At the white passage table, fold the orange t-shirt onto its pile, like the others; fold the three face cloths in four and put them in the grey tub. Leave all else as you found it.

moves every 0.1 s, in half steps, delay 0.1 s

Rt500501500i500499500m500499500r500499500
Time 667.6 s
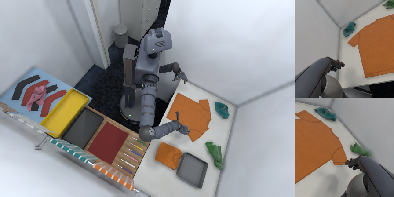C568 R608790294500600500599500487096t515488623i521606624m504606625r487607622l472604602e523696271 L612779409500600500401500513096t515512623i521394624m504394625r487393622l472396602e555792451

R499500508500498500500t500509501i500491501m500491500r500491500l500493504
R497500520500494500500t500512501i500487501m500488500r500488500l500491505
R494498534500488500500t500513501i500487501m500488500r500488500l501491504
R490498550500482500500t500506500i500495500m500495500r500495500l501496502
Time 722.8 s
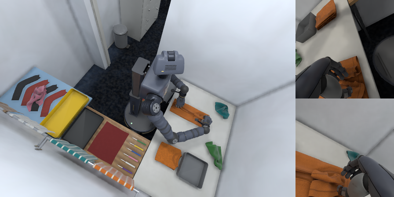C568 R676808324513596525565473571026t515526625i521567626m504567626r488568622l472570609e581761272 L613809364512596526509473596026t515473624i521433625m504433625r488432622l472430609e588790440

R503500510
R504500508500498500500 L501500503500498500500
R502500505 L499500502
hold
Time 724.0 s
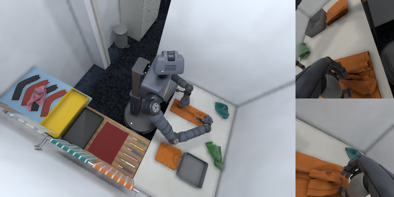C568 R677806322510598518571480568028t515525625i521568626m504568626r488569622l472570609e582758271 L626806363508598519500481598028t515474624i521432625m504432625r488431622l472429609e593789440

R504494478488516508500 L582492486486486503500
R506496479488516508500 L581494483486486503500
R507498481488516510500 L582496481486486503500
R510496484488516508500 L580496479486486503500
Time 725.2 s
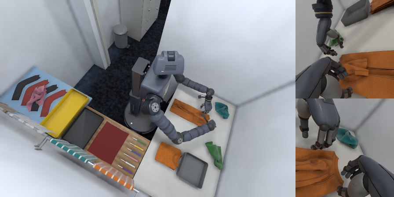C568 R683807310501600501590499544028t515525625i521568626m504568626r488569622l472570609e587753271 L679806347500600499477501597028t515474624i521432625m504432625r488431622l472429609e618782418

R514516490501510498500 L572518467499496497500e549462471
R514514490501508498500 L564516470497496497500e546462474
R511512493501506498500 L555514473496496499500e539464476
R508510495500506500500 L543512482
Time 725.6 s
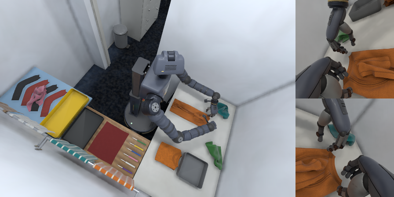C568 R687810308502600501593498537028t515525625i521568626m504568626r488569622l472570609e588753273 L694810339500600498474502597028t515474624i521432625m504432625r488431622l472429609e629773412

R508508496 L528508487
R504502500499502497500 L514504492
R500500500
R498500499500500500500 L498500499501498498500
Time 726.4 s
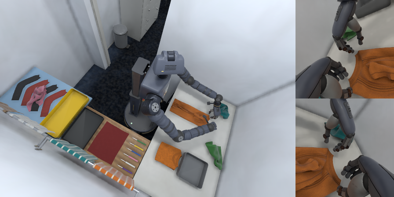C568 R688812307503600501594497534028t515525625i521568626m504568626r488569622l472570609e589754275 L701812336501600497472503596028t515474624i521432625m504432625r488431622l472429609e634769408

R501516503 L500514500
R504520501 L501520498
R504524501 L501526498
R504526501 L501528496
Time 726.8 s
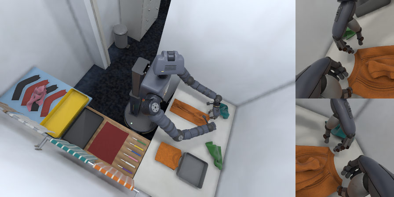C568 R689815308503600501594497534028t515525625i521568626m504568626r488569622l472570609e589755277 L701815336501600497472503596028t515474624i521432625m504432625r488431622l472429609e633769407

R504528501 L501528496
R504528501 L501526496
R502526501 L501524498
R502520501 L501520498
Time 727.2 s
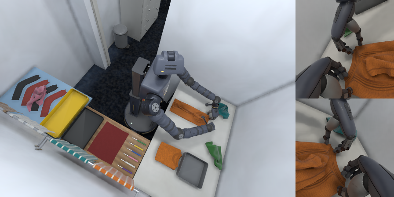C568 R689821308503600501594497534028t515525625i521568626m504568626r488569622l472570609e590757280 L702821335501600497472503596028t515474624i521432625m504432625r488431622l472429609e633769405

R502516501 L501516498
R503512499 L500510500
L500506500
hold
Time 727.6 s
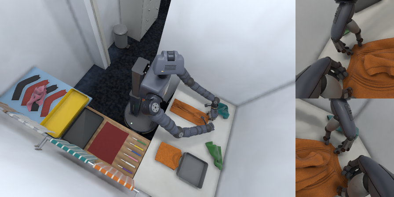C568 R690824308503600501594497534028t515525625i521568626m504568626r488569622l472570609e591757283 L702824335501600497472503596027t515474624i521432625m504432625r488431622l472429609e633768404

Lt500501501
Lt500501501
Rt500506500i500494500m500495500r500495500l500496500 Lt500497501i500504500m500504500r500505500l501504500
R502508501m500494500r500494500l500495500 L501506498t500495500m500505500l501505500
R504508501t500506500i500493500m500494500r500494500l500495500 L501508496t500494500i500505500m500505500r500505500l500505500
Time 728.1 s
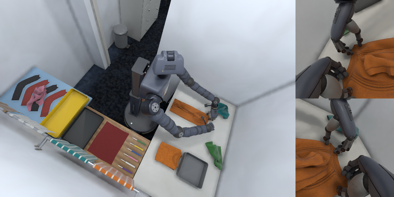C568 R690824308503600501594497534027t515525625i521567626m504567626r488568622l472570609e591757283 L702824334501600497472503596026t515474625i521432625m504433625r488432622l472430609e633768404

R506508500t500507500i500493500m500494500r500494500l500495500 L502508494t500493499i500505500m500505500r500505500l500504500
R506508500i500493500m500494500r500494500l501495500 L504508495t500493499i500505500m500505500r500505500l500504500
R506508500t500508499i500493499m500494499r500494500l501495500 L502508494t500494500i500505500m500505500r500506500l500504500
R506508500t500506499i500493499m500494499r500494500l500495500 L503506492t500495500i500505500m500505500r500506500l500504500
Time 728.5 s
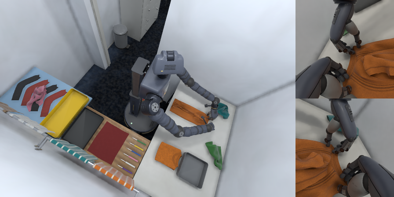C568 R691824308503600501594497534014t515529625i521557626m504559626r488559622l472563609e592757284 L702824334501600498472503596015t515469625i521439625m504439626r488440622l472436609e633768403

Rt500503499i500494499m500495500r500494500l500496500 L503506492t500494500i500505500m500505500r500506500l500504500
R506508502i500495499m500495500r500494499l500496500 L502508494t501493500i500505500m500505500r500506500l500504500
R506508502i500496499m500495500r500494499l500495500 L502508494t501493500i500506500m500506500r500506500l500504500
R506508502i500497500m500495500r500495500 Lt501492499i500506499m500506499r500506500l500504500
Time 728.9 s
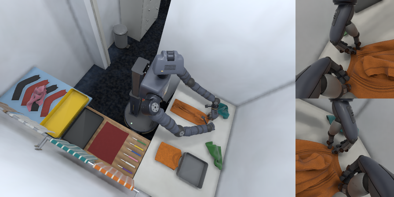C568 R692824309503600501594497534004t515532625i521550625m504552625r488552622l472557609e593756285 L702824333501600497472503596005t514465625i521445626m504446626r488447622l472441609e634767402

Rt502519494i499494497m501496498l500493500 L501508496t500496499i500507499m500506500l500504500
R503508499t505536484i498485492m501493495 Lt501487496i500505498m500502499l500507500
Rt507546474i498478488m501489493 Lt504469487i498514494m500507496
Lt506456475i497521489m501511493
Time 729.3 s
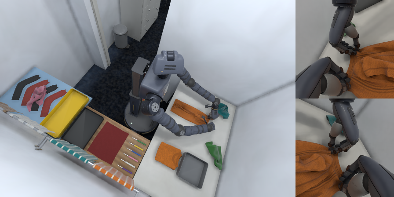C568 R692824309503600501594497534000t515535624i521549625m504549625r487547622l472550609e594756286 L703824332501600497472503596000t514462625i521451625m504451626r488453622l472447609e634767401

Ri497476487 Lt508457472i499524487m501511493
Rt507543474i497474486m501487493 Li500526486
hold
Rt507544473m501486492 Lm502512493
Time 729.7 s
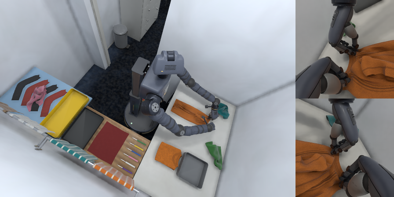C568 R692824309503600501594497534000t515538624i521549625m504549625r487547622l472548609e594756286 L703825332501600497472503596000t513451622i521450625m503451625r488453622l472451609e634767401

Ri497473485
Rm502486492
hold
R498504499 L500502500
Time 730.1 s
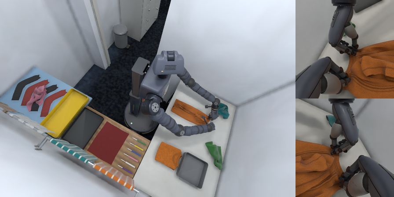C568 R692824309503600501594497534000t515538624i521549625m504549626r487547622l472548609e594756286 L703825332501600497472503596000t514451622i521450625m505451625r488453622l472451609e634767401

R498496499 L499496502
R496488499498500499500 L497486501
R493474502 L495472502501500498500
R487462506496500499500t508534478i497476486e489490466 L492460504500500496500
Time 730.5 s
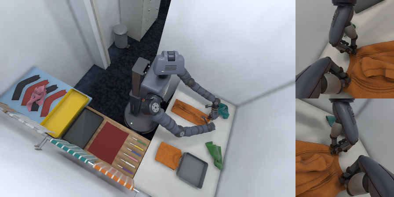C568 R692823309503600500594497534000t513547621i521546624m504547625r487547622l472548609e593756284 L702823332501600498472503596000t514451622i521450625m505451625r488453622l472451609e634767402

R482454508496500499500t508534478m502487493 L487454506500500496500
R479450511497500497500 L484450509500500496500
R477450511498500495500 L481450510500500496500e497510537
R474450512496500494500t505517492i498491495m502496496r500504500l500503500 L477452511498500493500t504485493i498512495m500504497r500496500l500496500e496508541
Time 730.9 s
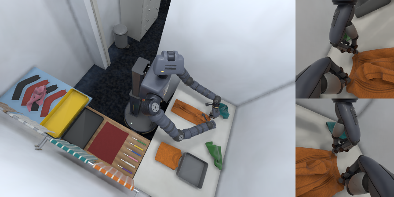C568 R688812311506600497594496534000t513548621i521545624m503548625r487547622l472548609e590755276 L699812334505600497472504596000t514451622i521450625m505451625r488453622l472451609e632770407

R471452515496500494500t505516493l500504500 L474454514496500492500e494510545
R470454517496500492500t509531480i499482489m502490493l500504500 L468456516496502494500t503488494i499510496m500503498e491510541
R468458516496500492500t508524485i503486493m501490494 L466458517496502494500t502490495i500510496m500503499e488512538
R466460517498500495500t506516491i502491496m500492496 L466458517496500494500t502491495m499502499e485514535
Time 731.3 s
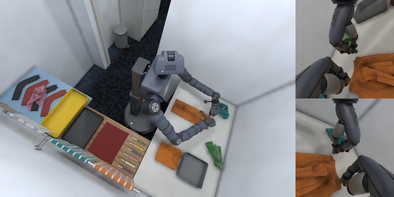C568 R682802314511599494594491534000t511549621i519546623m505552626r487551622l472552609e585754269 L693802337511599495473508596000t514451622i521448626m504450625r488449622l472447609e631773416

R463464518498500495500t504508495i502496499m499494498 L463462518496500494500t501495497i500507498m499501500
R463464520496500492500t503499499i502501501m500497499 L463464520496500492500t500501499i500503499m499499500
R460466522495500492500t500493501i500505502m500499500 L460468522496500492500t500503500i500501500m500499501
R458470523495500492500t500494501 L458470523495500492500t500503500m500498501
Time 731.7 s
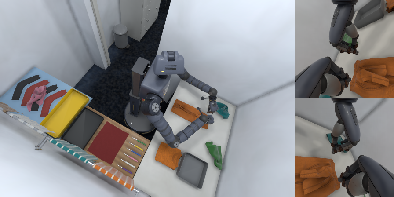C568 R674793318517598492593487534000t512547620i523547625m503551626r487551622l472553609e580754265 L685793341517598492474513596000t513454622i523450626m503451625r488449622l472447609e627776424

R455474524495500492500 L455472524495500490500t500500499
R452476525495498492500 L455476524495500490500m500499500
R453478523495498492500 L453478523495500492500t500499500
R455480524495500492500t501505499i500496499m500498499e486506493 L453480523496500492500
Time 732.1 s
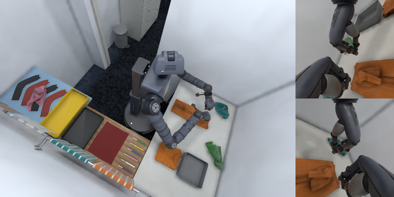C568 R664787323524596488592482535000t513543621i523550626m503551626r487551622l472553609e576756262 L676787346524596488475519595000t513456621i523449626m503449626r488449622l472447609e621779433

R458486523496500492500t503522490i499487495m501493497e487506495 L458484523496500492500t501499500m500501500
R463488518496500492500t505535478i497480489m502489493 L463488518496500494500
R471492515t504526484i496487493m501491494 L472492513498500495500
R481494510499500497500t501512494i498495497m501493497 L481496510
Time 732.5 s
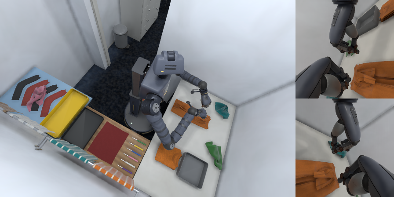C568 R655784327530594485590477536000t513555616i521543623m503550625r487551622l472553609e572758261 L667784350530594485476523594000t513456622i523449626m503449626r488449622l472447609e614781440

R492498505t502502499i503497498m502496498 L492498505i500501500
Rt501494504i504502501m502497499
Rt498486507i501508503m501500500 Lm501501499
Rt498486506m501500500 Li499501500
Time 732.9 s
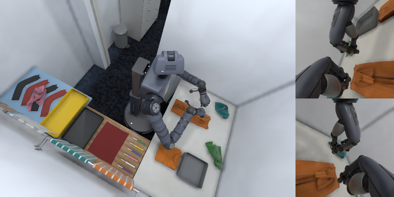C568 R654784328531594485590476536000t514554617i524544623m503550626r487551622l472553609e572759261 L665783351530594485476523594000t513456622i523449626m503449626r488449622l472447609e613781442

Le494504493
Rt497487504i501504501 Le481518476
Ri502504501 Le468528458
Ri502504502 Le462530448
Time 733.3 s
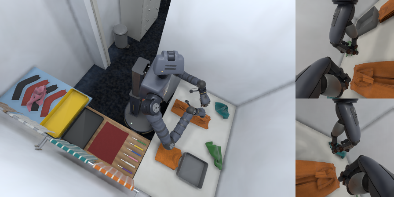C568 R654784328531594485590476536000t514553618i523547624m503550626r487551622l472553609e572759261 L665783351530594485476523594000t513456622i522449626m503449626r488449622l472447609e611783440

Rt496487504 Le461528443
Le463524444
Ri502504502 Le475514459
Rt495488504
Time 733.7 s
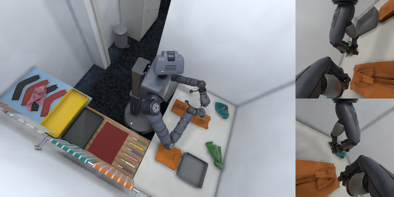C568 R654783328531594485590476536000t514551618i524547624m503550625r487551622l472553609e572759261 L665783351530594484476523594000t513456622i522449626m503449626r488449622l472447609e603789428

Rt495488504i502505502
hold
Ri502504501
Li501500500
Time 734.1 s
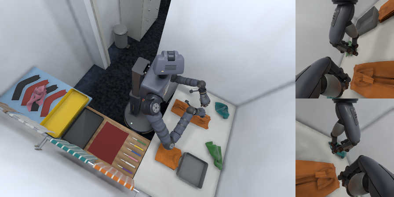C568 R654783328531594485590476536000t514549618i526551626m504549625r487551622l472553609e572759261 L665783351530594485476523594000t513456622i522449626m503449626r488449622l472447609e601789426

R503502497t494487503i501503501m500504501r500503500l500503501 L503500497t500502500i501497501m500498500r500497500l500497501
R511504493501502503500t494478504i502515503m499511501r499513501l498511501 L511504493501498503500t500514502i501486503m500490501r500491500l498489502
R521506489504504506500t494469504i503525503m499523503r500524501l499519501 L521508489502496507500t500525502i501478502m499480501r500480500l499482501
R529510485505506508500t499476502i501523501m500522501r501518500l501520500 L529510485503496510500t500525501i500477500m500479500r500478500l501481500e537486499
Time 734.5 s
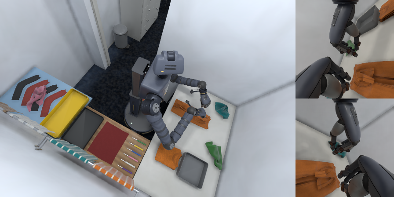C568 R655784327529594485591477535010t510533622i527559628m503556626r487559623l471560610e572759261 L667784350529595486475522594007t513464623i523441628m503443626r488443622l471440611e602789425

R537516482507506511500t502486500i499518499m501515499 L536516483505494510500t501515500i499487498m501485499e545482500
R542518477508508512500t503495500i497510498m501508498r500505499l501508499 L541518481506492513500i498493498l501492499
R545518476508508512500t503500500i498504497 L544520478505492515500
R545520476508508514500t502501501i497500498m500501500 L543520475505492515500i499499499m500499500e538480471
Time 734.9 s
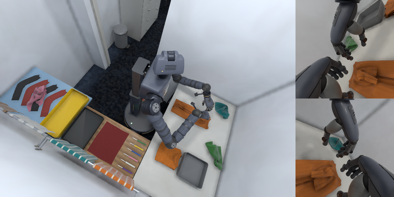C568 R663788323520597489594484529047t511515623i525578628m504576625r488575622l472578610e575757263 L675788346520597490468516593045t514484624i522423626m504425625r488424622l472423610e611786422

R543524475508510514500 L542522477505492515500e544476484
R542524477510510514500t501501501i498499499 L544524480505490515500t501499501i499501500e542474484
R542526477510510514500 L544528480507488515500i500501500e540472478
R541530477510510514500t501501501i499500500 L542530479507490515500e542468479
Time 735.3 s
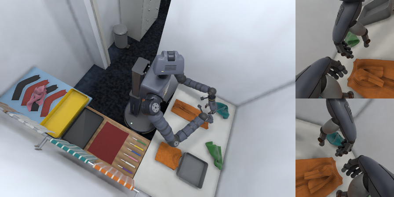C568 R673793318508600495597493521046t513516624i523577626m504576626r487576622l472579609e580756266 L684793342509600496460507591045t515484624i521423626m504424625r488424622l472422610e620781417

R538532478510510512500t501501500i499500500 L539532480505490515500e535472481
R535534479508508507500 L537534482500490511500e525480484
R532536482506508502500t502500500i499499500 L532536482498492506500e522482493
R530538481505508498500t501500500 L531538486497494503500e517486495
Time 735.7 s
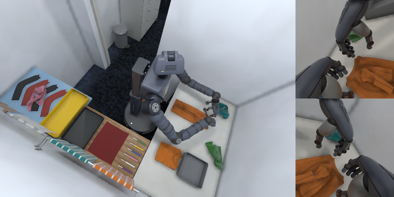C568 R681801313500600501599500514044t514517624i522577626m504576626r487577622l472579609e585755271 L693801337499600499453500588044t515483625i521424626m504424625r488424622l472422610e628775413

R527542484505506498500 L530540488494494504500e512488492
R525544484507506498500 L526542486494492504500e511488493
R524542487507508498500 L523542489495492502500e509490493
R517538489505508498500 L520538492495494502500e503494491
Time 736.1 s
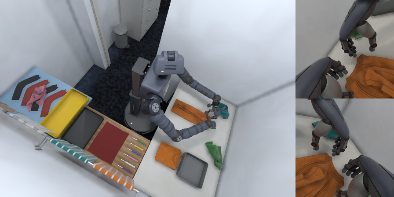C568 R687810310501600506600498509044t515517624i521576626m504576626r487577622l472579609e587757276 L699810334495600496448501586044t515483625i521424626m504424625r488424622l472422609e632771411

R511530493 L513530494
R506524496503502499500 L505522498497496501500
R503514499503502499500 L503512499
hold
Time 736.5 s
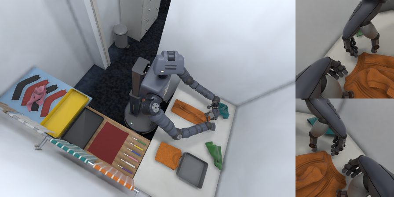C568 R689817309502600509600497506044t515517624i521576626m504576626r487577622l472579609e588758279 L701816333494600493446503584044t515483625i521424626m504424625r488424622l472422609e632770409

L501500498
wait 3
R500502500 L499502502
R500506500 L499506502
R500512500 L500512500
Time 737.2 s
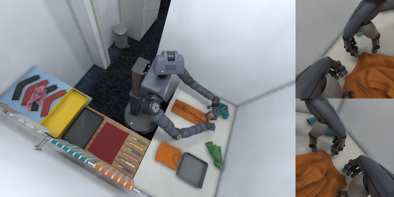C568 R690817309502600509600497505044t515517624i521576626m504576626r487577622l472579609e588759279 L701817333494600493446503584044t515483625i521424626m504424625r488424622l472422609e632770408

R500516500 L498518499
R500520500 L500520500
R500522500 L500522500
R499522502 L500520500
